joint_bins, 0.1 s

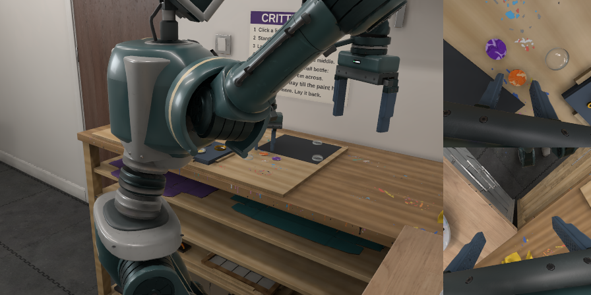R joints -11 129 34 122 -48 85 -135, 324 -261 302, 0 0 -100, 0 100 0, 110. L joints 96 57 -112 102 -90 72 -76, 454 293 41, 0 0 -100, -87 50 0, 44. Torso joints 413. Base. Camera -229 -824 500, 40 85 -34, 91 -42 2

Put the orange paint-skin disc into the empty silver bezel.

128 128 128 128 128 128 128 255 126 127 128 127 127 126 128 101 128 128 128 128
